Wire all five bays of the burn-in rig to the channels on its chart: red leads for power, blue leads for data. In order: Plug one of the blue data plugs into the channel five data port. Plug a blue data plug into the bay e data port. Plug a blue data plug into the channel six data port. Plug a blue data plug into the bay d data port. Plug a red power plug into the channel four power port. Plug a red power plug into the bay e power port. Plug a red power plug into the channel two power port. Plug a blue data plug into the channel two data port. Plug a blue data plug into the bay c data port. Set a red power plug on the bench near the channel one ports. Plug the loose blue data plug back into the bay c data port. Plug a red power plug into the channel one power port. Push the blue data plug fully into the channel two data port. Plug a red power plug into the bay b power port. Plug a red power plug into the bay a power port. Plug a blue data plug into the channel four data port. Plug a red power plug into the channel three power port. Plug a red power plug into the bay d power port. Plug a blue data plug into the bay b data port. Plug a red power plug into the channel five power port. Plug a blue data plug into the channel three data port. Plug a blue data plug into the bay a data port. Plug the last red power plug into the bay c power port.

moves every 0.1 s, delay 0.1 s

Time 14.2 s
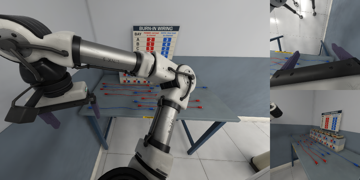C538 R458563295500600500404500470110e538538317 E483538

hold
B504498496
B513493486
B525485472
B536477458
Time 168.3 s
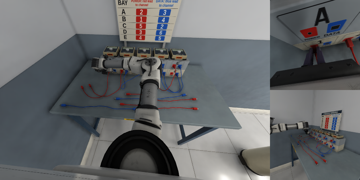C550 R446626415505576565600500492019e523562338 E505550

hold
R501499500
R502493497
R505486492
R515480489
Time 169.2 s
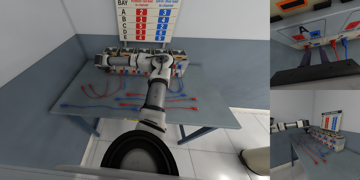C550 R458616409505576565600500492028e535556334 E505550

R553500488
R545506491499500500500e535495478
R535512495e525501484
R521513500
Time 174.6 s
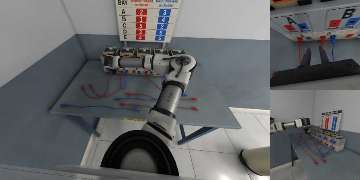C550 R463615399493577563599500511028e549553327 E505550

R450497479500488500500
R450498479500488500500
R450500479500488500500e473499511
R450502480500488500500e472500511
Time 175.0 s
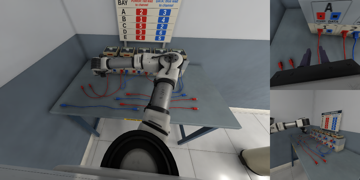C550 R442614391483577561596500528028e539553332 E505550

R450504479500488500500e470503511
R450507479500488500500e471505510
R451509479500488501500
R452512480500489501500
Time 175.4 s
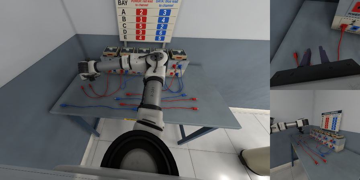C550 R421616382473577557590499544028e527554336 E505550

R453516480500489500500
R458519483500490500500
R466519486500491500500
R478516491500494500500
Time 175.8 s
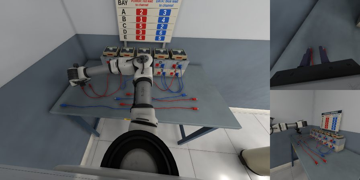C550 R402623375464577552582500557028e513559339 E505550

R489512495500496500500
R496508498
R499504499
R500501500
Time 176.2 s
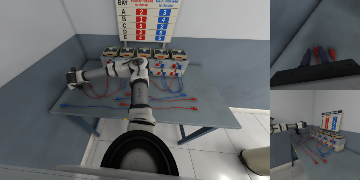C550 R398627373462577551579500561028e509563340 E505550

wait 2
R500505500500501500500
R500510500500502500500
R500513500
R500512500
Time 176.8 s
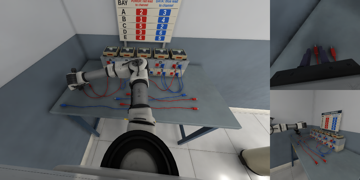C550 R398629373462577551580500560028e508565341 E505550

R500508500
R500504500
hold
hold
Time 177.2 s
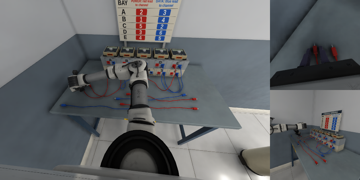C550 R398633373462577551580500559028e508567341 E505550

R500503500500500500472
hold
hold
hold
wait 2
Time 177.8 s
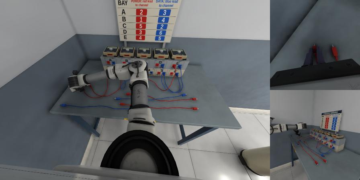C550 R398633373462577552580500560012e508567341 E505550

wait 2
R502493501500501500500e501491499
R506483502500502500500
R515473505500504500500
R525471509500506500500
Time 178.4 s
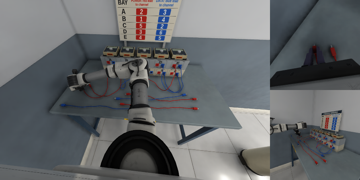C550 R399629373462577552581500559012e509564340 E505550

R536475513500509500500
R542479515500511500500
R546482516500511500500
R547484517500511500500
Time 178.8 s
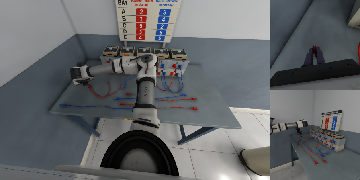C550 R412619378469577556587500548012e519557338 E505550

R548486517500512500500e530485489
R547487516500512500500e529485488
R548487517500512499500
R548489517499512499500
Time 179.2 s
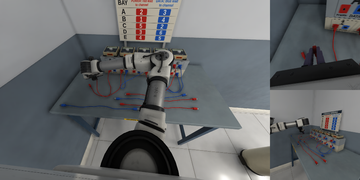C550 R432613384478576561594500533012e532552334 E505550

R548489517500512500500
R548490517500512500500
R549491517500512500500
R549492518500512499500
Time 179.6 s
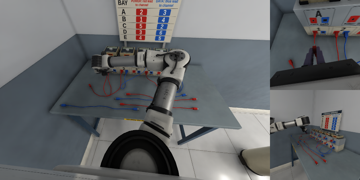C550 R452608391489577563599500517012e544549328 E505550

R549494518500512499500
R547496518500512500500
R539498519500510500500
R528500519500508500500
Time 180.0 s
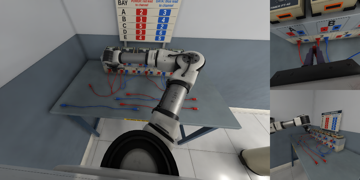C550 R473605399500577564600500500012e553548323 E505550

R516501515
R508501510500502500500e499498500
R502501505
R500500503
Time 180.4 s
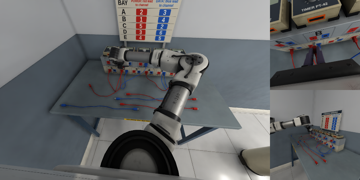C550 R481606405505577564600500492012e554549322 E505550

hold
hold
hold
R500500502497500500500
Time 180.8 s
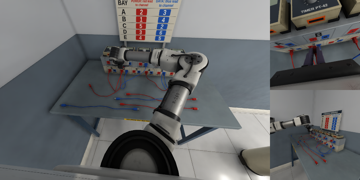C550 R481606406505577564600500492012e554548322 E505550

R500499505494500500500
R500499507
R500500507
R501501508
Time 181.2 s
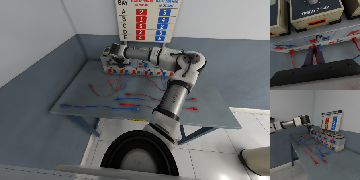C550 R481605407505580559600500492012e552549323 E505550

R501500509
R501500509
R500501509
R500501509
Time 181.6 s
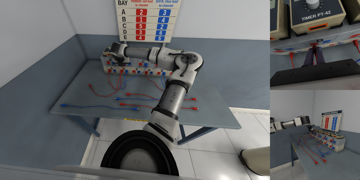C550 R481605411505580559600499492012e551549324 E505550

R500501510
hold
hold
R500501503
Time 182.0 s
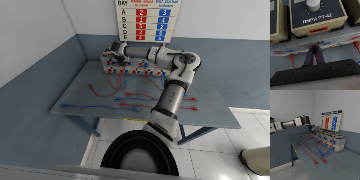C550 R481606412506581558600499491012e550550325 E505550

R500501500
hold
hold
R499500498
hold
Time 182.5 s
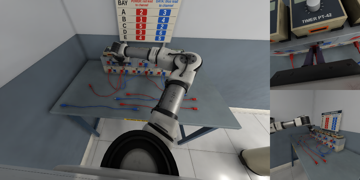C550 R481606412505580560600499492012e551550324 E505550

R499500497
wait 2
R499500499
R500500501
R500500504
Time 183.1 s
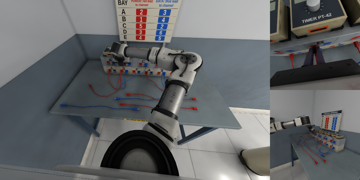C550 R481605412505580560600500492012e551550324 E505550

R500500505
hold
R500501505
R500501505501500500500
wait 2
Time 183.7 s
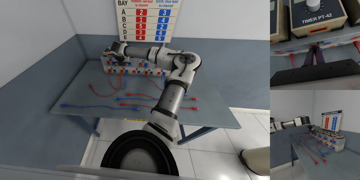C550 R481606412506581559600499491012e550550325 E505550

R500501503
R500501501
hold
hold
R500500500
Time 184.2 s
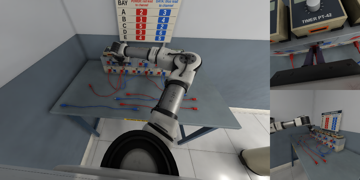C550 R481605412506580559600499491012e551550325 E505550

hold
hold
hold
R500500500500500500516
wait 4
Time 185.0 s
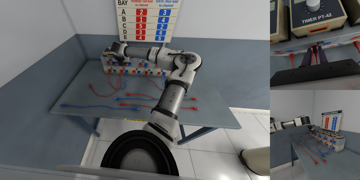C550 R481605412506580559600499491028e551550324 E505550

R498494496500499500500
R494486492500498500500
R484482486500495500500
R473483482501491500500
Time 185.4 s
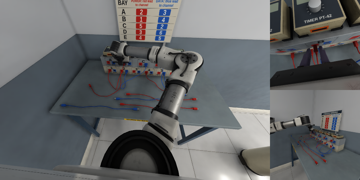C550 R480603410505580559600500493028e551548324 E505550

R462490479501488500500
R455497478501486500500
R451503478501485500500
R452508478501485500500
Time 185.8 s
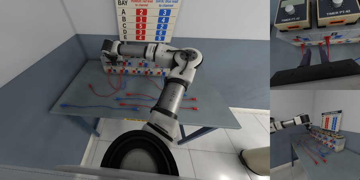C550 R466598402495579561600499509028e548546325 E505550

R453512479501486501500
R453515479501486501500
R453518479500486500500
R454519479501486500500
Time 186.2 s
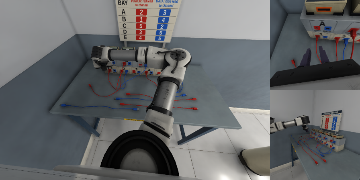C550 R446603393482578559596500529028e541549329 E505550

R456522480501486501500
R457524480501486501500
R459527481500487501500
R461530482500488501500e477516510
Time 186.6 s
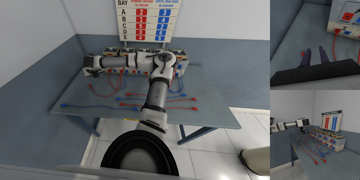C550 R427612385470578556588500548028e532555335 E505550

R468530485501490501500
R476527489501492501500
R486520493500495500500
R493512497500497500500
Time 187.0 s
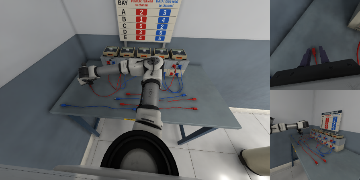C550 R414624378462577551580500560028e524562338 E505550

R498506499
R500503500
hold
hold
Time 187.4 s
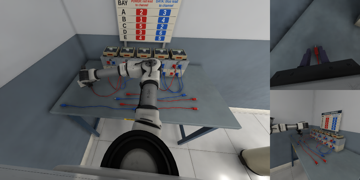C550 R412627378460577550578500562028e523564339 E505550

hold
R501505500
R501511500
R501513500
R500511500
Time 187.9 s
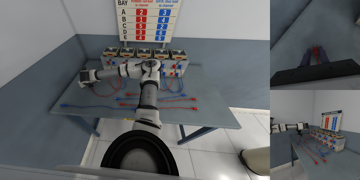C550 R412630378460577550578500562028e523565339 E505550

R500508500500501500500
R500505500
hold
R501502501500500500472
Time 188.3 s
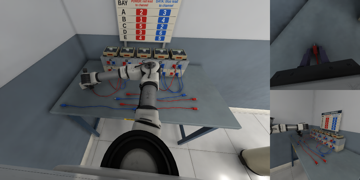C550 R412633378461577551579500562028e522568339 E505550

hold
hold
R500502500
hold
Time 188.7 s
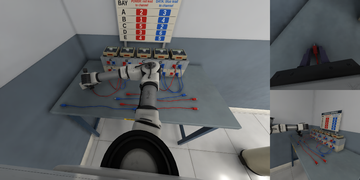C550 R412633378460577550579500562025e523568339 E505550

hold
hold
hold
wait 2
R502492501
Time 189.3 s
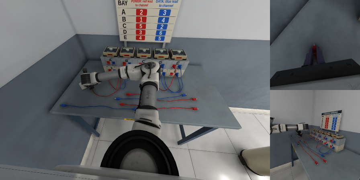C550 R412633377460577551579500562012e523568339 E505550

R504481503500502500500
R510472508500507500500
R518471514500512500500e506479496
R525475519500516500500
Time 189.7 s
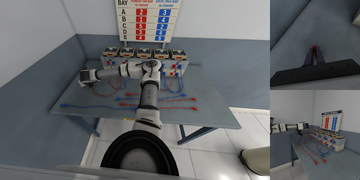C550 R414626379463577552581500558012e524564338 E505550

R529479523500518500500
R531482524500519500500
R531483524500519500500
R531482524500519500500
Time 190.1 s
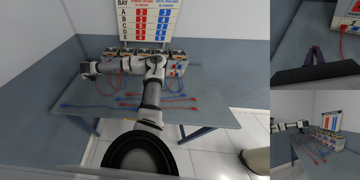C550 R425617388476577560593500537012e527558337 E505550

R531482524500518499500
R531482524500518499500
R530483524500518500500
R525486524501516500500
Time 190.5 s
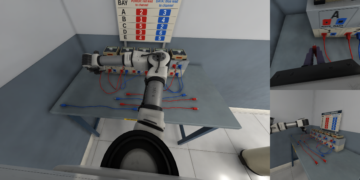C550 R438609398493577564599500511012e528554335 E505550

R519492523500512500500
R511497518500507500500
R506499512500504500500
R502500506
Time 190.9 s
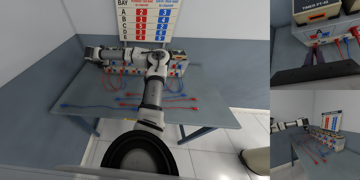C550 R447606407505577564600500493012e527552335 E505550

hold
R500501501
hold
hold
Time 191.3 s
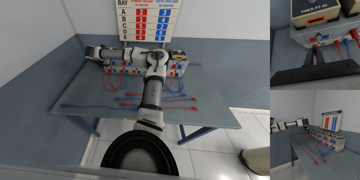C550 R447606409506577564600500491012e527553336 E505550

hold
R500500505
R501500510
R501500512
R500500510
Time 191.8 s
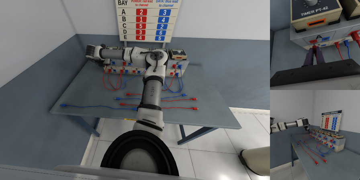C550 R448606411506577564600500491012e526553336 E505550

R500500509
R501501508
R501501509
R501501510
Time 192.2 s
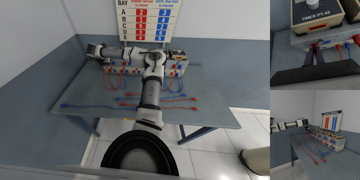C550 R448606414506577563600500491012e525554337 E505550

hold
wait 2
R500501502
R500501500
R500501499
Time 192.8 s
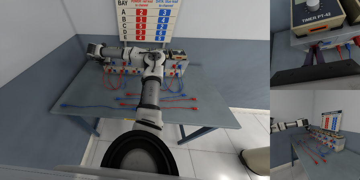C550 R448606415506577563600500491012e524554337 E505550

hold
hold
R500500500500500499516
hold
hold
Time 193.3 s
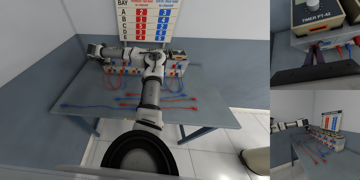C550 R448606415506576564600500491012e524554337 E505550

hold
hold
hold
R500496497500499501500
R500488493501496501500
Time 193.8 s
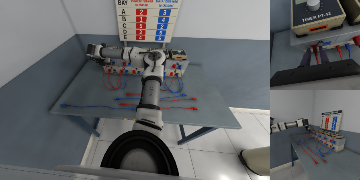C550 R448606415506577564600499491028e524554337 E505550

R501483490501492500500
R502484488501488500500
R503490488502485500500
R503494489503483500500
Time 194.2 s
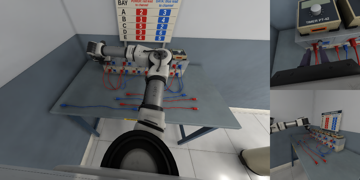C550 R448600411499576565600500502028e530551334 E505550

R504498487502482501500
R506502483502482501500
R508504478502481501500e535504484
R510507474502481501500e537505481
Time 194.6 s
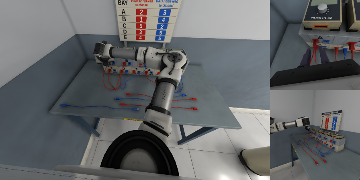C550 R450599405482573566596500527028e543552330 E505550

R512509470502481501500
R513511466502482501500
R513512463502482502500
R514513461502481502500
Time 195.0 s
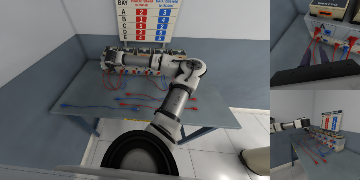C550 R454602393464571561586500552028e558555321 E505550

R516514459501481502500
R516515458501481502500
R516516458501482502500e530509465
R515516459501482502500
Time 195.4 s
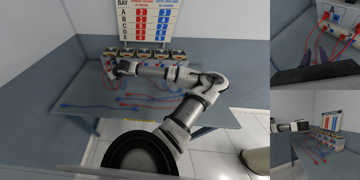C550 R461608376446568550569500573028e573561308 E505550

R514516461501481502500
R513515464501481502500
R513515468501481502500
R512513472500481502500
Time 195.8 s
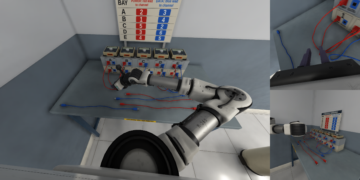C550 R466614359433565536547500588028e584565294 E505550

R509512476500481502500
R507511480500481502500
R505511485500481502500
R504511489500481502500
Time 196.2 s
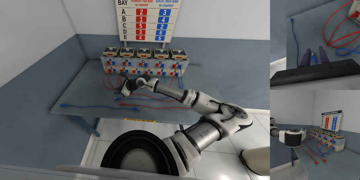C550 R470618349423562517522500598028e588579285 E505550

R503512491500483502500
R502513493500486502500
R501512495500489502500
R501510497500493501500
